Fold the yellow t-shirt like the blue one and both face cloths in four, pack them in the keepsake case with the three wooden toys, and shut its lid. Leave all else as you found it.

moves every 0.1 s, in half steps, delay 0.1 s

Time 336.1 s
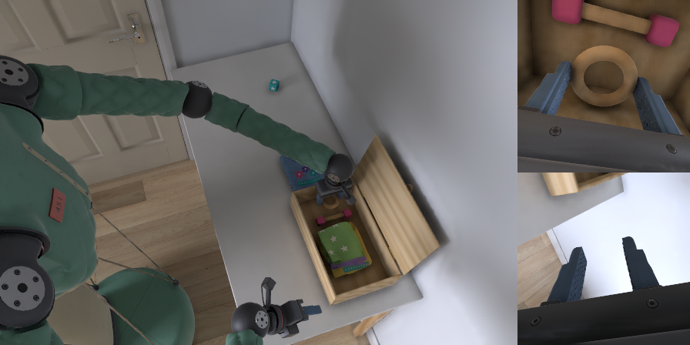C559 R532786305573564523561423519040e454719176 L558833411501600500405501470068e443758463

L498524498
L500522498
L498522500
L498520500
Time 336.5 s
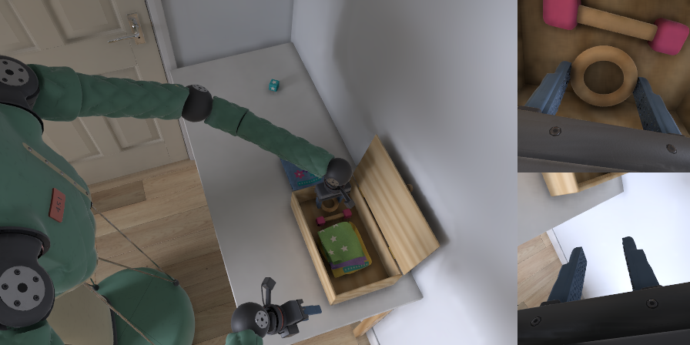C559 R532786305573564523561423519040e454719176 L558839410500600500405501470068e443760461

L498516500
L498512502
hold
L496498501
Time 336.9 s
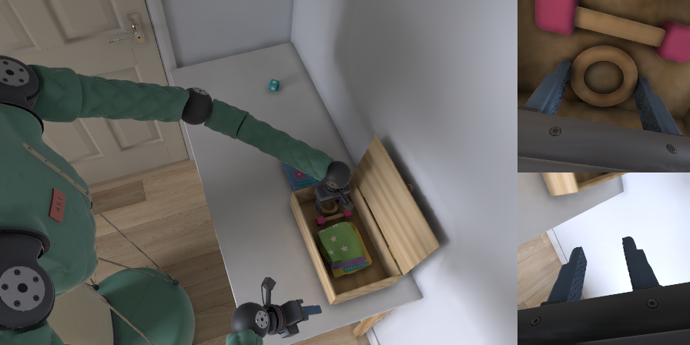C559 R532786305573564523561423519040e454719176 L558843411500600500405501470068e443761459

hold
hold
L498496500500500500513
hold
hold
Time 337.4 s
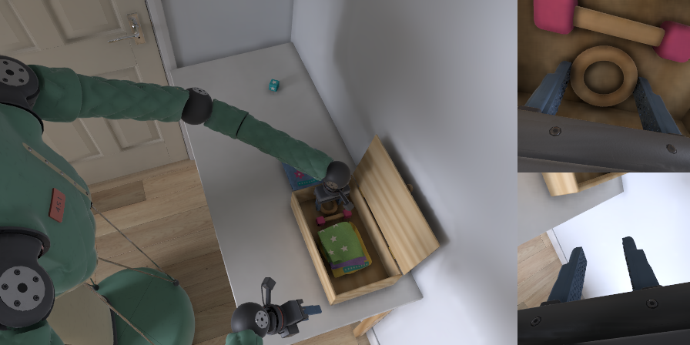C559 R532786305573564523561423519040e454719176 L558843410501600500405501470068e443761459

hold
L496494501
L496476501
L498458500
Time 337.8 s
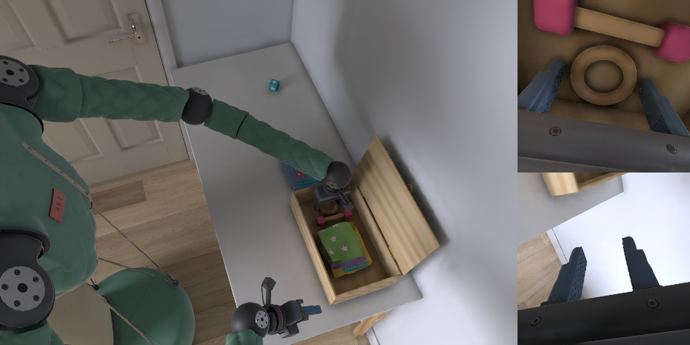C559 R532786305573564523561423519040e454719176 L558842410500600500405501470081e443761459

L498448502
L497446503
L498446500
L498448498
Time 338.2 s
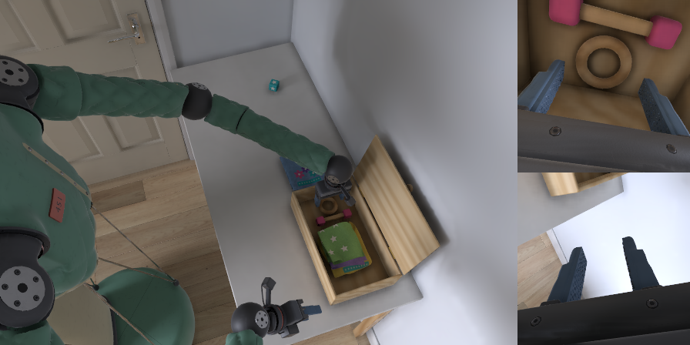C559 R532786305573564523561423519040e454719176 L558833411501600500405501470081e443759463

L496448501
L497452503e517480502
L497468503
hold
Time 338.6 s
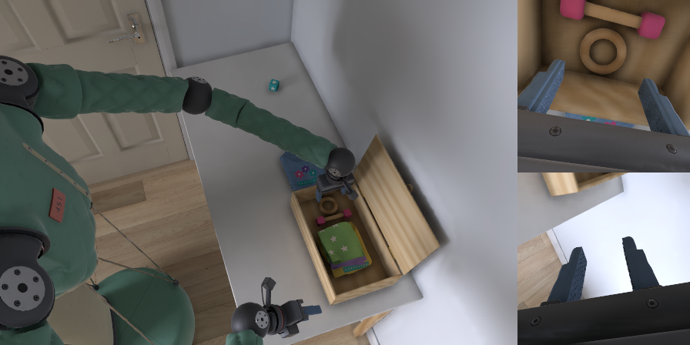C559 R532786305573564523561423519040e454719176 L558822410501600500405501470081e444755466

hold
hold
L497482505
L494468510
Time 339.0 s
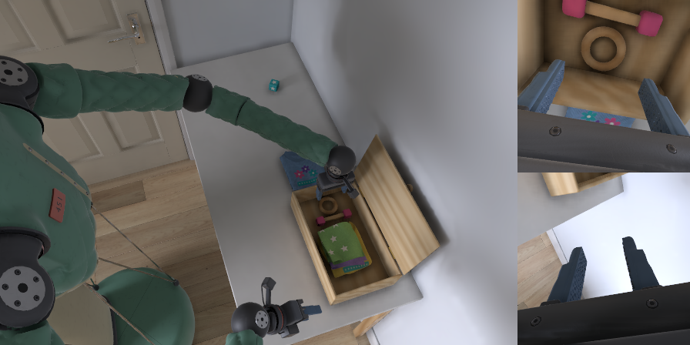C559 R532786305573564523561423519040e454720176 L558821411500600500405500470081e444755467

L491462516
L489468523
L487468534
L486470538
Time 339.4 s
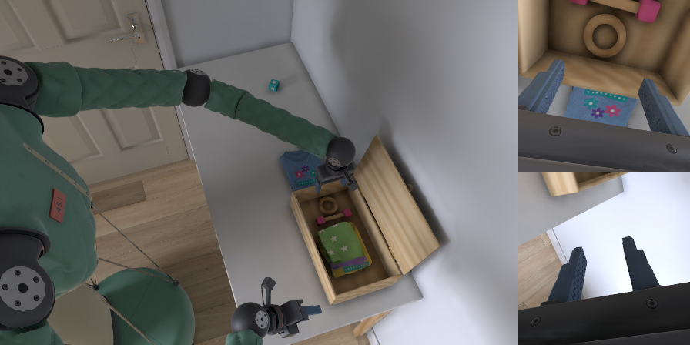C559 R532786305573564523561423519040e454719176 L556814414501600500405501470081e443753471

L484472547500498500500
L481476551500496500500
L478478556500492500500
L476480559500488500500
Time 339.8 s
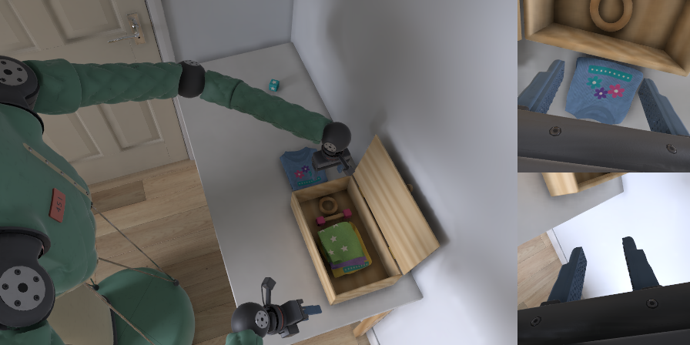C559 R532786305573564523561423519040e454719176 L553809425501600500405501468081e438751478

L475482563500486500500
L474484567500486500500
L473488572500486500500
L472488576500486500500e476488532
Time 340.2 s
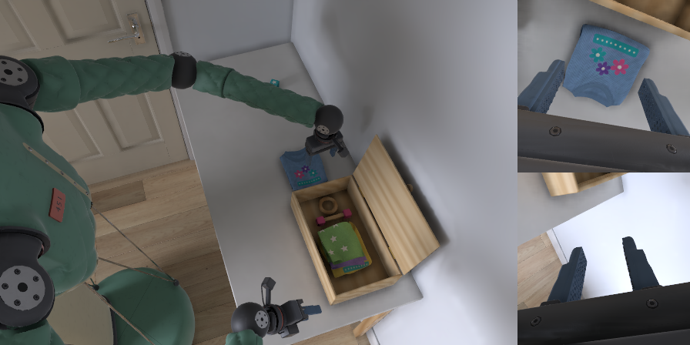C559 R532786305573564523561423519040e453719176 L548805438501600501409501458081e431750487

L472488576498488500500
L473488580500488500497
L471492582500486500500
L471492582500486500496
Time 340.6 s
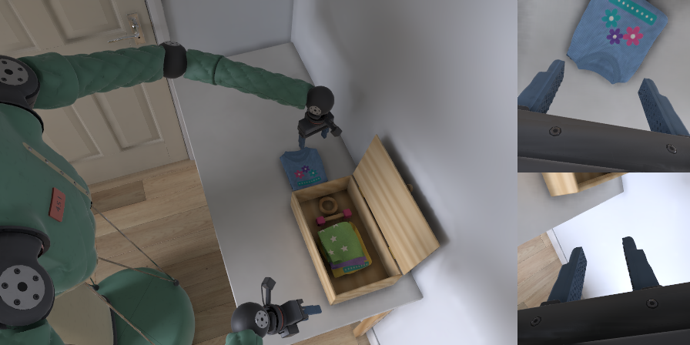C559 R532786305573564523561423519040e453719176 L542804455501600501414501450081e423748496

L469494583500486500500
L469496583500486500500
L470498585500486500500
L472498584500488500497
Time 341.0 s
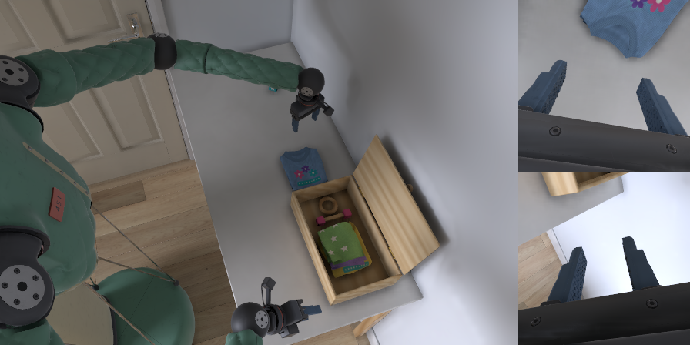C559 R532786305573564523561423519040e453719176 L536803474501600500420501441077e414746503

L471498582500488500500
L472498584500486500500e478486519
L471502582500486500500e480486519
L472502578500486500497
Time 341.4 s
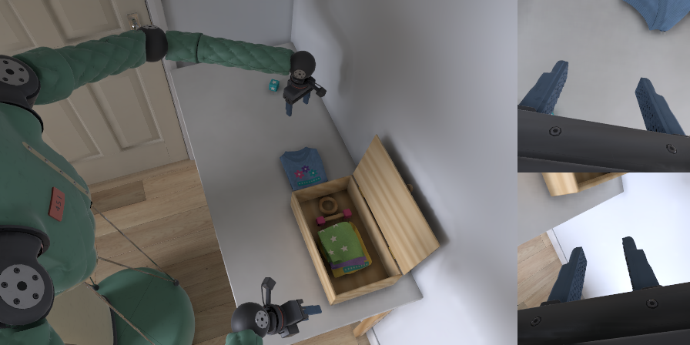C559 R532786305573564523561423519040e453719176 L531803490500600500425500434074e405743510

L471504580500486500500
L473502580500486500500
L474504576500486500500
L475504571500488500497
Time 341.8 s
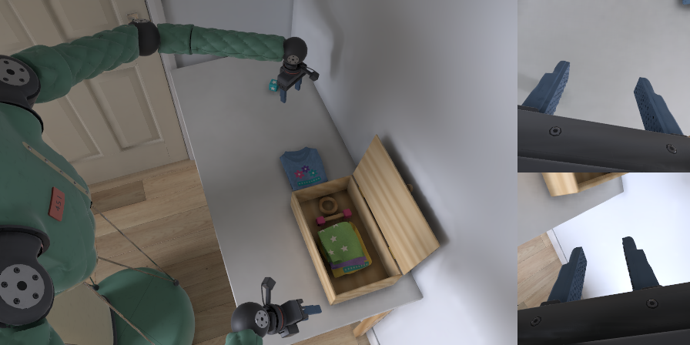C559 R532786305573564523561423519040e453719176 L525804509500600500433500425071e399741514

L476506569500488500500
L478506568502486500500
L478506564502486500500
L477508563500486500497
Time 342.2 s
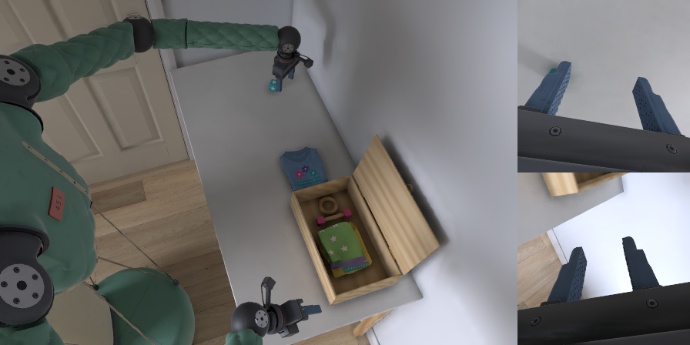C559 R532786305573564523561423519040e453719176 L521806524500600500441500419068e394740517

L480508558500486500500
L483508553500486500500
L485508551500486498500
L484510547502488498497e510496498
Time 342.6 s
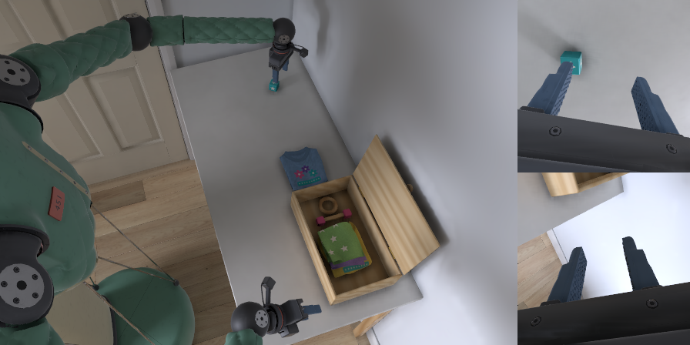C559 R532786305573564523561423519040e453719176 L517809536500600500450500413065e392739518

L483510543502488500500
L486508538500486500500
L487512536500486500500
L490512531500488500500
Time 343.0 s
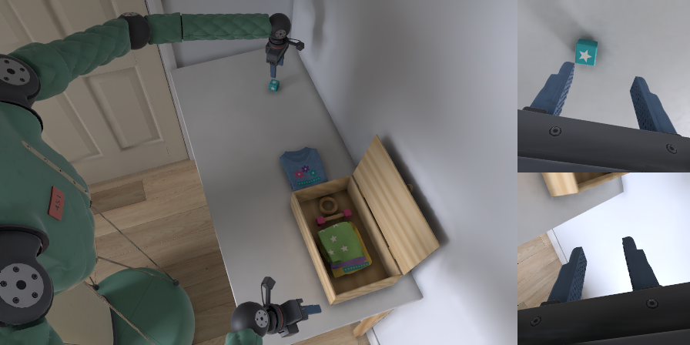C559 R532786305573564523561423519040e453719176 L514812546500600500459500409062e391738519

L491512525500488500500
L491514523502490500497
L492514518
L495514513
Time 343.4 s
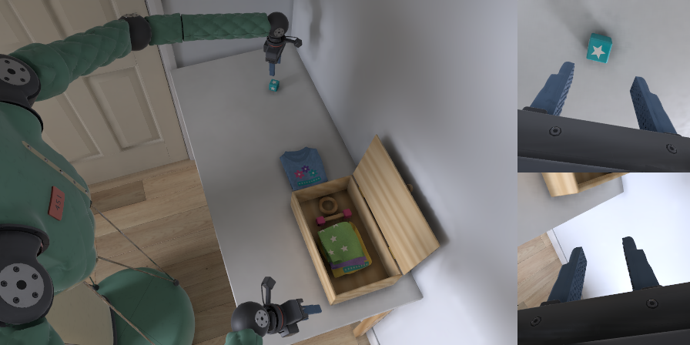C559 R532786305573564523561423519040e453719176 L513816552500600500466500406059e391739518

L496516509
L497514505
L496508501
hold
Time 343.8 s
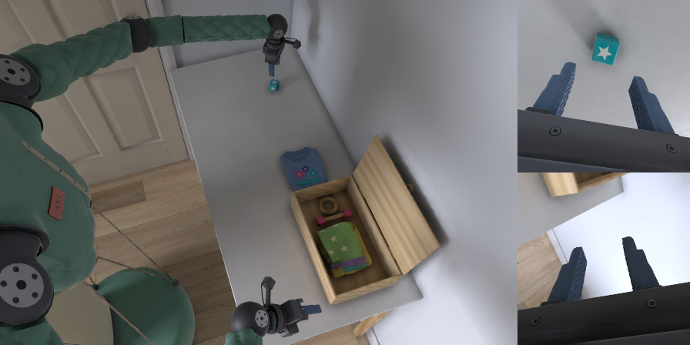C559 R532786305573564523561423519040e453719176 L512819554500600500466501406059e392740517

hold
hold
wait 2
L499496496
hold
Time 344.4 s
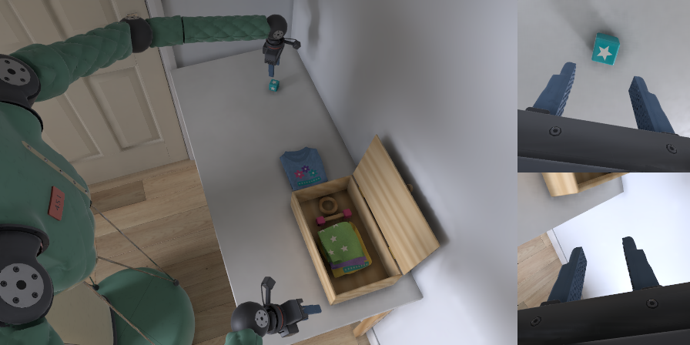C559 R532786305573564523561423519040e453719176 L512820554500600501466501406059e392740517

hold
hold
L498506498
L498514500
L498520498
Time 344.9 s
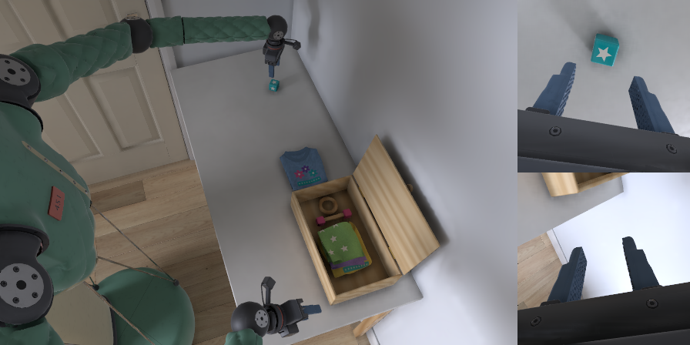C559 R532786305573564523561423519040e453719176 L512821553500600501466501406059e392741517

L500522498
L500528498500502500500
L498530500500502500497
L498530498
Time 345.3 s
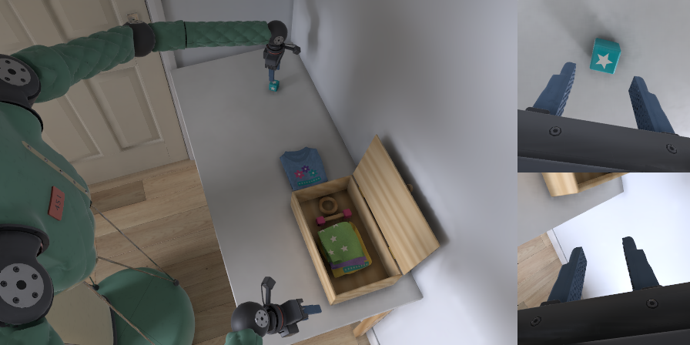C559 R532786305573564523561423519040e453719176 L512827554500600500465500406059e394743515

L500530498
L500530498
L498530500
L500528498
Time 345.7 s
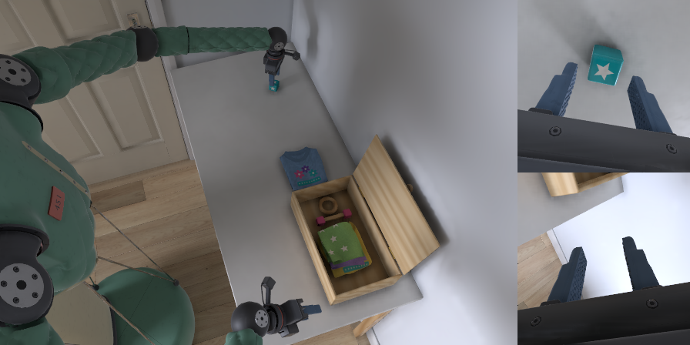C559 R532786305573564523561423519040e453719176 L512834554500600500465500406056e396746512

L500524498500502500500
L498520498
L498516500
L498508500
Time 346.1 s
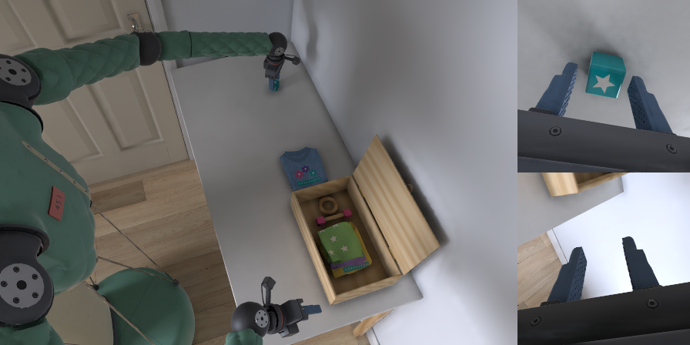C559 R532786305573564523561423519040e453719176 L513840554500600500464500407056e398748510

L498500498
hold
L498496498500500500496
hold
L498496498500500500496
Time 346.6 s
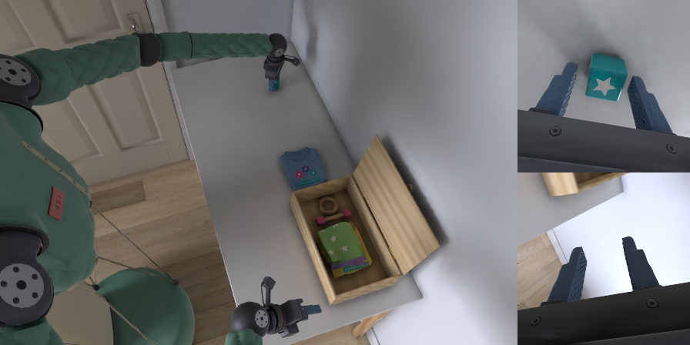C559 R532786305573564523561423519040e453719176 L513841554500600500464500407056e399748509

L498496498500500500496
L498498498500500498496
hold
L498496498500500500496
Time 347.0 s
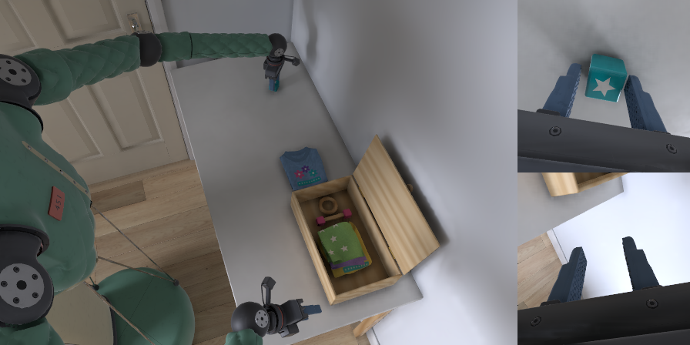C559 R532786305573564523561423519040e453719176 L513841554500600500464500407048e399749509

hold
L498496498500500500496
hold
L498496500500500500496
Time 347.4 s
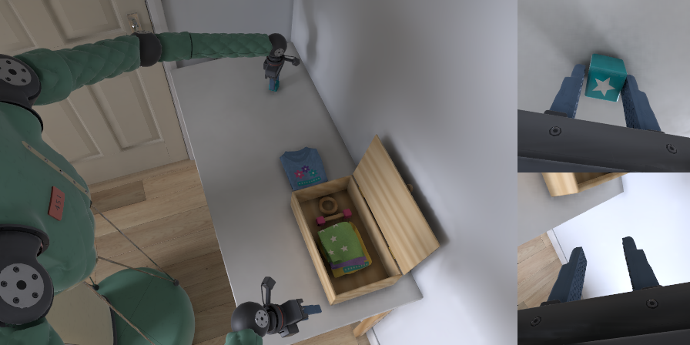C559 R532786305573564523561423519040e453719176 L513841553500600500464500407040e399749509

hold
L498498498502500500496
hold
L498498498500500500496
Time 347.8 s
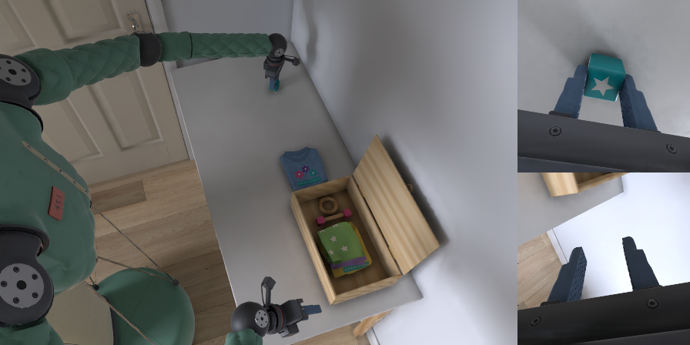C559 R532786305573564523561423519040e453719176 L513841554500600501464501407035e399748509

L498498498500500500505
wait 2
L498488498
L497478497
L499472494e513490501
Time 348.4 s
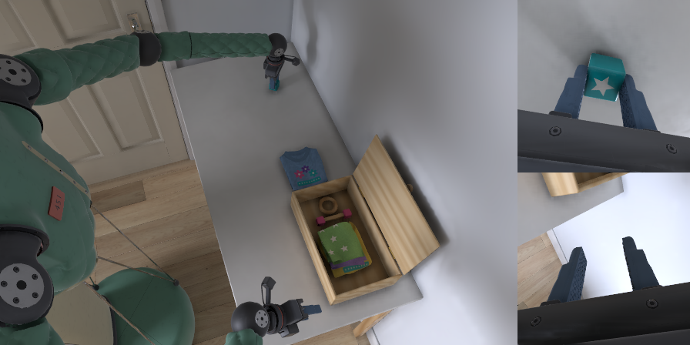C559 R532786305573564523561423519040e453719176 L513840553500600501464501407035e398748510

L499472494e513488501
L498468492
L499468488
L500468484
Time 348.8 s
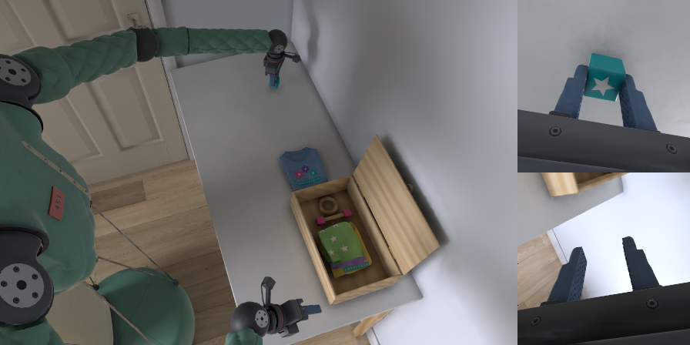C559 R532786305573564523561423519040e453719176 L513834552500600501464501407035e396746512

L500466482498498500500
L503464477498496500500
L502464473500494500500
L503466467500492500500
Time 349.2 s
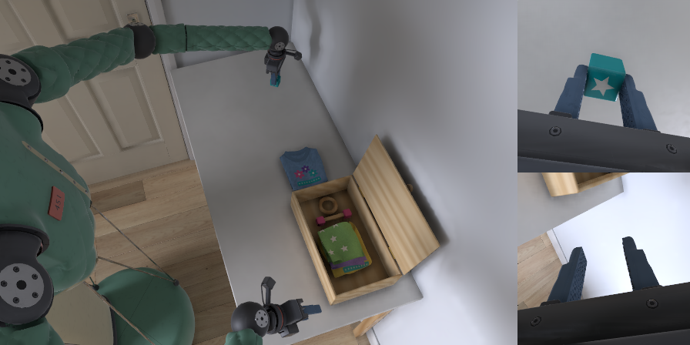C559 R532786305573564523561423519040e453719176 L513829548500600500466500406035e394744514

L504464462500492500500
L505464458500492500500
L504464456500490500500
L505464450500490500500
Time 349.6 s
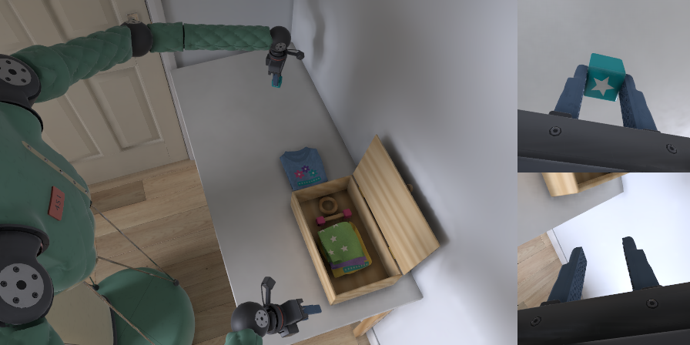C559 R532786305573564523561423519040e453719176 L515821539500600501472501404035e392743515

L506464445498490500500
L509464441498490500500
L510466436500490500500e517500494
L509466430500490500500
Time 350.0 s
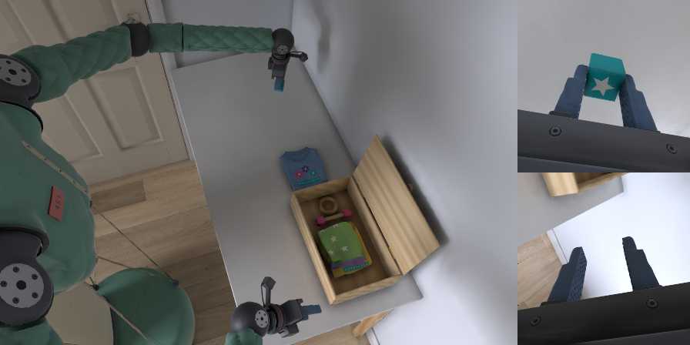C559 R532786305573564523561423519040e453719176 L517813527500600500480500402035e391743516

L511464428500490500500
L512466424500490498500
L513468419498490500500
L512470417498490500500
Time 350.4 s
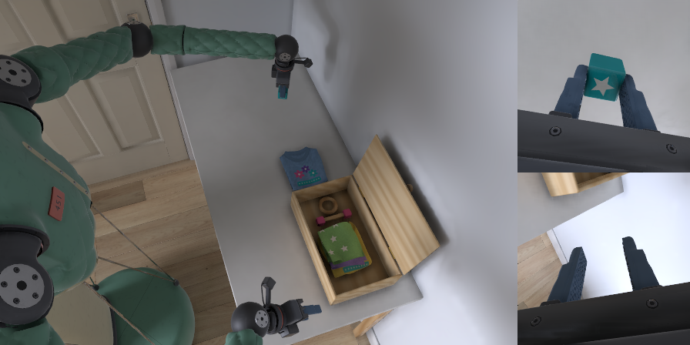C559 R532786305573564523561423519040e453719176 L519807513501600501487501401035e392744515

L514472415500488500500
L515474413500488500500
L513474413500490500500
L514476409500490500500
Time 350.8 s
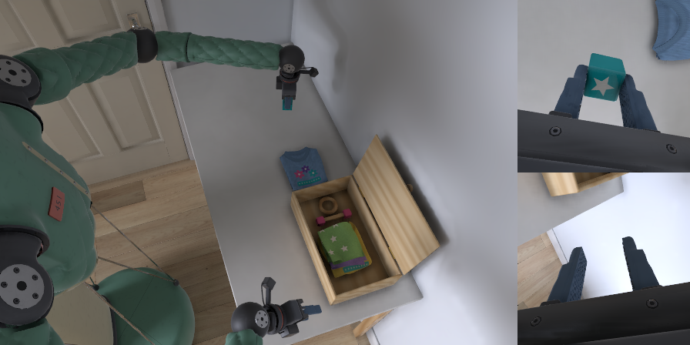C559 R532786305573564523561423519040e453719176 L523801493500600501496501400035e396747512

L514478409500490500500e544514470
L516480408498490500500e546512467
L516482408498488500500
L515488411500488500500
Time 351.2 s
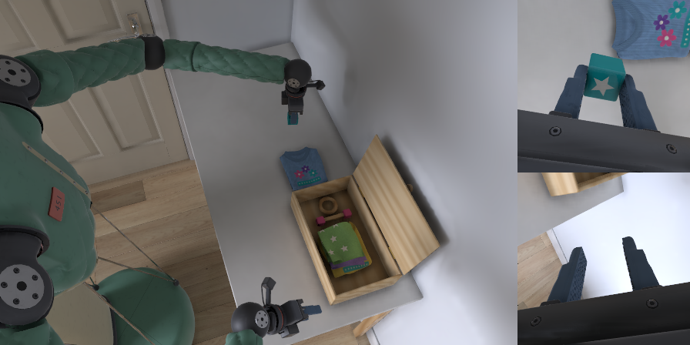C559 R532786305573564523561423519040e453719176 L527797472500600500504500400035e404749507

L513490413500490500500
L513492413500490498500
L514494417500490498500
L514496417498488500500
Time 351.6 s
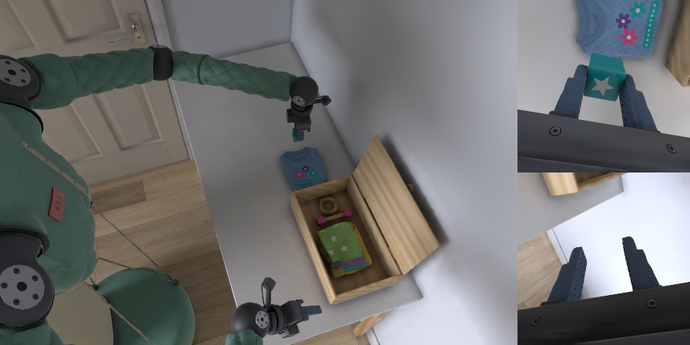C559 R532786305573564523561423519040e453719176 L531796453500600501512501401035e411754499

L513498421500488500500
L512504424500490500500
L512506426500490500500e541514454
L511510432500490500500
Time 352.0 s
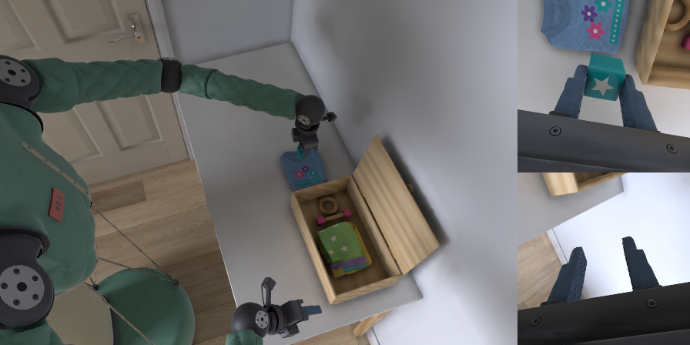C559 R532786305573564523561423519040e453719176 L534796436500600500520500402035e419758490

L510512436500490498500
L509516441498490498500
L509516447500492500500
L508520451500494500500
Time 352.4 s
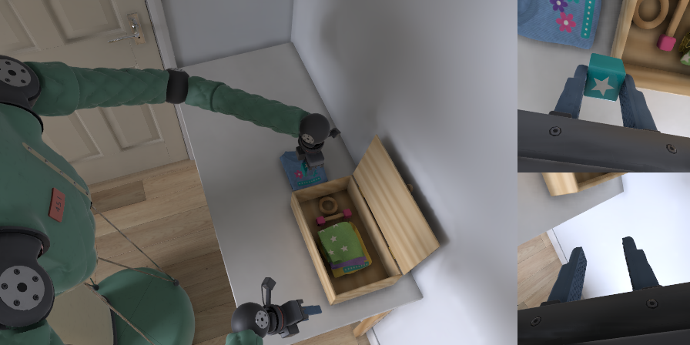C559 R532786305573564523561423519040e454719176 L537800422500600500528500404035e425762481

L506522456
L506524462
L506526464
L504530470
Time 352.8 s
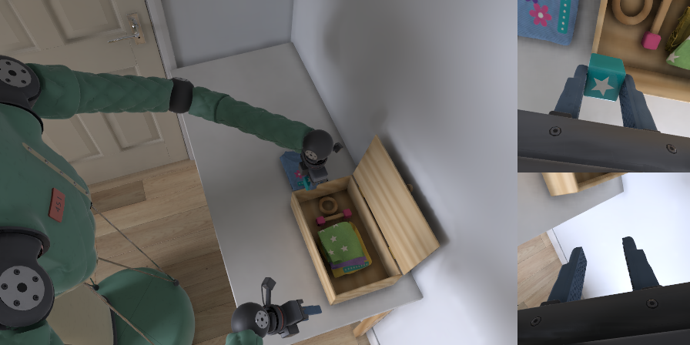C559 R532786305573564523561423519040e454719176 L539805413500600500529500404035e428765474

L503530475
L501530479
L500532484
L499534488
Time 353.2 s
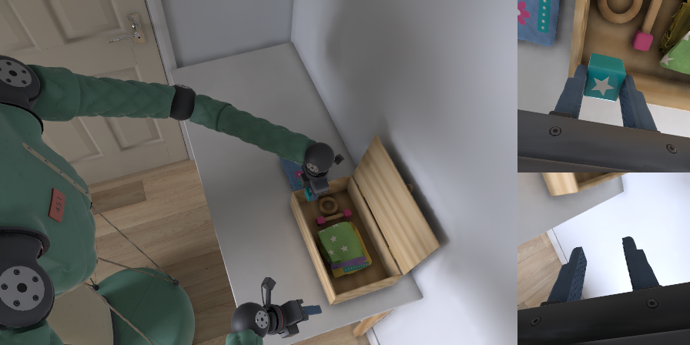C559 R532786305573564523561423519040e454719176 L540813407500600500529500404035e430768469

L500534492e511504483
L499532494
L500530498
L498530498
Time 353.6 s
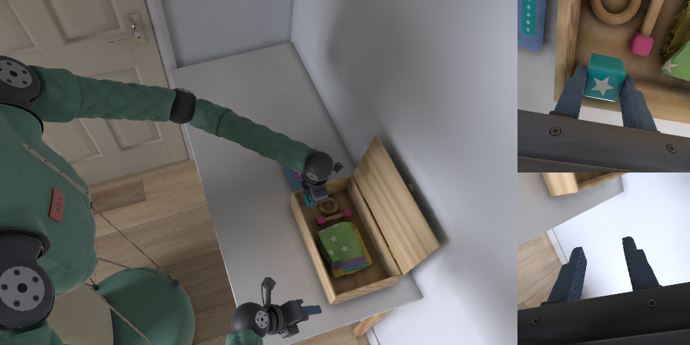C559 R532786305573564523561423519040e454720176 L541821405500600500529500404035e430770467

L498528500
L496516501
hold
hold
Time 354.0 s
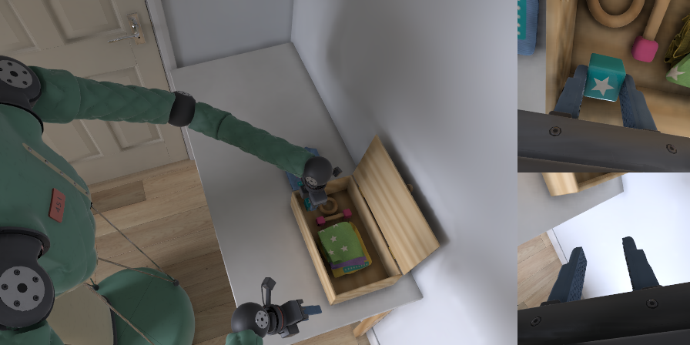C559 R532786305573564523561423519040e454719176 L541826404500600500529500404035e429772465

hold
hold
L498498502
L497498505
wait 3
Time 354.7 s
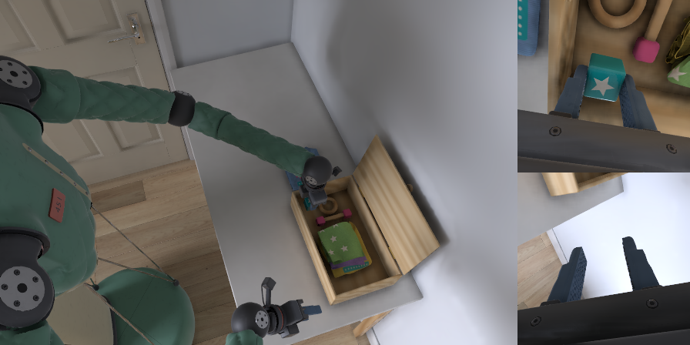C559 R532786305573564523561423519040e454719176 L541826405500600500529500404035e429772465

L497500497
L496502493
L496506493
L496510493
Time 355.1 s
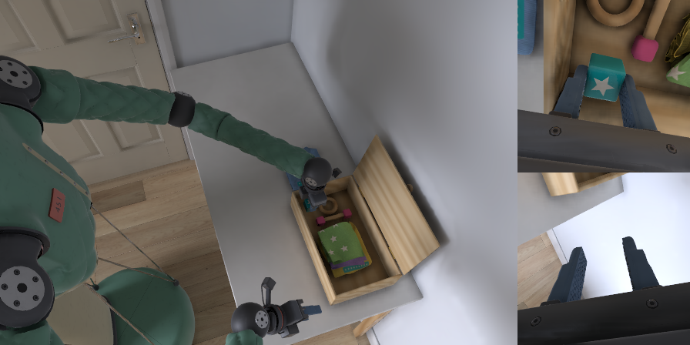C559 R532786305573564523561423519040e454719176 L540827404500600500529500404035e429772465

L494514491
L494516491
L496518493
L497520495
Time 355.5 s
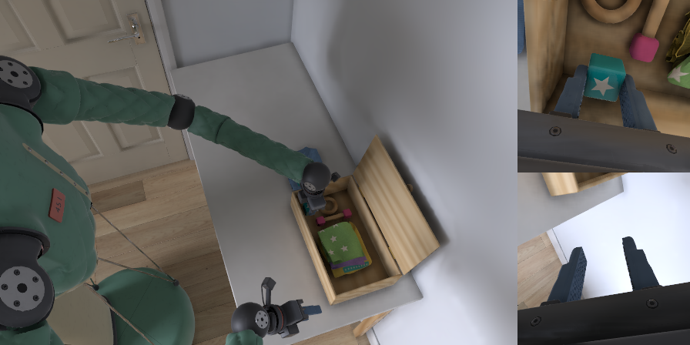C559 R532786305573564523561423519040e454719176 L540831402500600500529500404035e428774463

L497522497
L498524498
L498522500
L496518501
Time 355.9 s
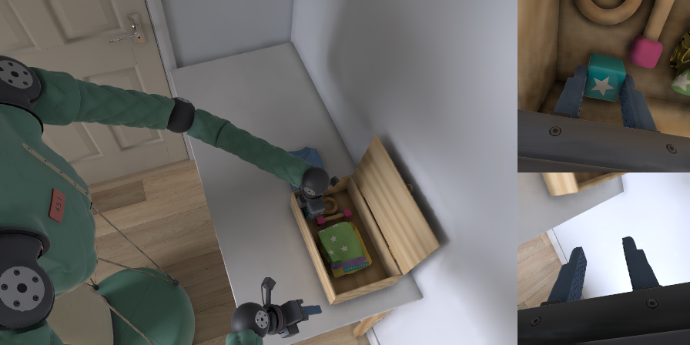C559 R532786305573564523561423519040e454720176 L540837401500600500529500404035e428775461

L496508501
hold
hold
L498498502500500500511
hold
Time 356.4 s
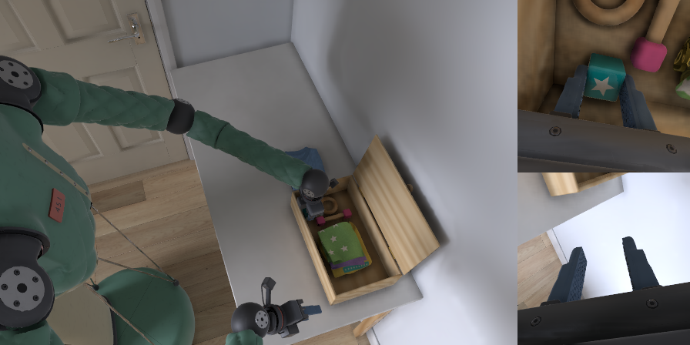C559 R532786305573564523561423519040e454720176 L540839401500600500529500404035e427776460

hold
hold
L498494500
L496478499
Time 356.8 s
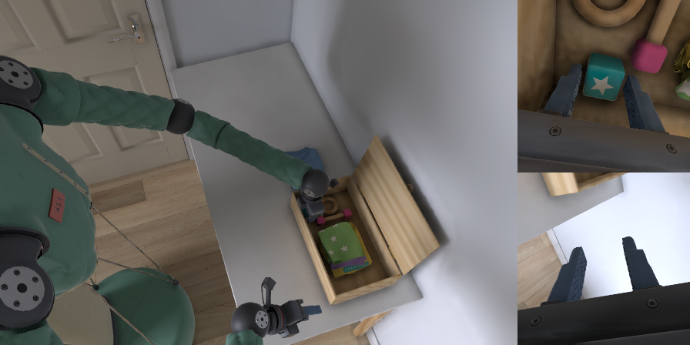C559 R532786305573564523561423519040e454720176 L540839401500600500529500404046e428776460

L496460499
L496450501
L496450499e517482504
L498450498
